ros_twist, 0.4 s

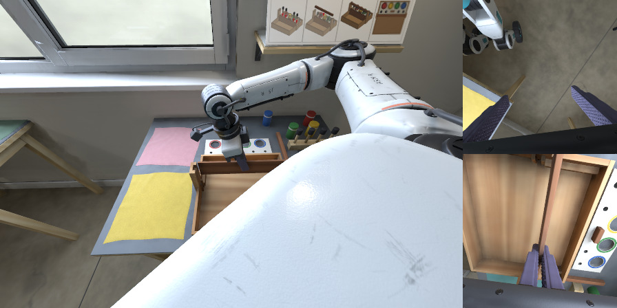R 328 -293 117, -20 -23 -95, 76 -65 0, 7. L 341 371 262, 0 0 -100, 0 100 0, 128. Base. Head -42 50. Camera 127 -52 551, 48 -43 -77, -67 -74 0

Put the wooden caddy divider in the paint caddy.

right_twist: {linear: {x: -0.020, y: 0.018, z: -0.003}, angular: {x: 0.00, y: 0.00, z: 0.00}}
right_gripper: {position: 0.001}
left_twist: {linear: {x: 0.000, y: 0.000, z: 0.000}, angular: {x: 0.00, y: 0.00, z: 0.00}}
left_gripper: {position: 0.128}
cmd_vel: {linear: {x: 0.000, y: 0.000}, angular: {z: 0.000}}
head: {pan: 0.00, tilt: 0.00}
